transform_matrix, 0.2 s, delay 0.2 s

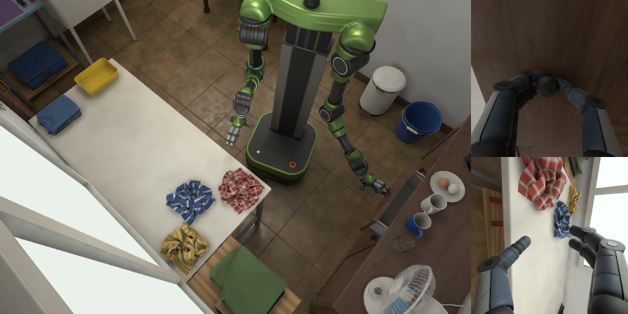R 468 -180 356, 88 0 -47, 47 0 88, 60, tips 0 -39 145, 12 39 147, -12 38 146. L 300 683 81, 33 94 -2, -1 -2 -100, 12, tips 0 16 144, 12 -14 145, -12 -13 145. Base. Camera 1140 184 1827, -37 -19 -91, -40 92 -3
right matrix: -0.004 0.468 0.884 0.468 1.000 0.002 0.003 -0.180 -0.001 0.884 -0.468 0.356; gripper: 0.060; thumb: 0.000 -0.039 0.145; index: 0.012 0.039 0.147; middle: -0.012 0.038 0.146
left matrix: 0.944 -0.006 0.331 0.300 -0.331 -0.022 0.943 0.683 0.001 -1.000 -0.023 0.081; gripper: 0.012; thumb: 0.000 0.016 0.144; index: 0.012 -0.014 0.145; middle: -0.012 -0.013 0.145
base: 0.000 0.000 0.000

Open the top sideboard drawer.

right matrix: -0.004 0.468 0.884 0.468 1.000 0.003 0.003 -0.181 -0.001 0.884 -0.468 0.356
left matrix: 0.943 -0.006 0.333 0.286 -0.333 -0.018 0.943 0.645 0.001 -1.000 -0.019 0.082; gripper: 0.000; thumb: 0.000 -0.009 0.132; index: 0.012 0.003 0.138; middle: -0.012 0.003 0.138
